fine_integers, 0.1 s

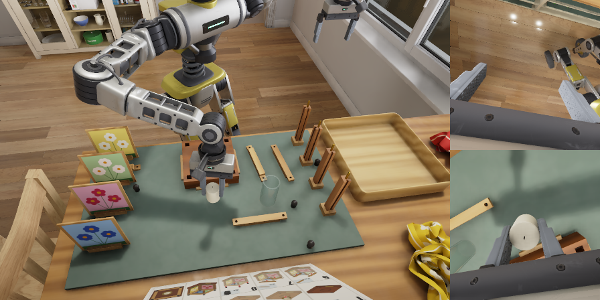R 486 -344 101, 14 -16 -98, -75 -66 0, 38. L 370 330 283, 0 0 -100, -56 -83 0, 110. Base. Camera 806 -583 732, -49 44 -75, 67 74 0
48619,-34447,10113,27710,-12532,3016,3776,36995,33004,28343,30025,-9132,-22,11000,0,0,0

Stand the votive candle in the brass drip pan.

43830,-31014,11015,27704,-12550,2880,2777,36982,32986,28338,30030,-9135,-10,11000,0,-1,-2
